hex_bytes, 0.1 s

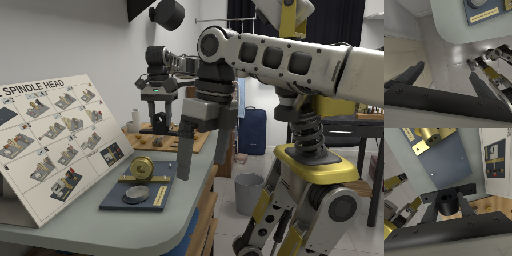R -107 216 889, 0 100 0, -95 0 32, 44. L 16 198 479, -15 99 -2, 58 10 81, 110. Base. Camera 1229, -1 26 97, 100 2 0

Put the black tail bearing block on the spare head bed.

8F783F8517F47F46FBB27800800800800800800000800800800
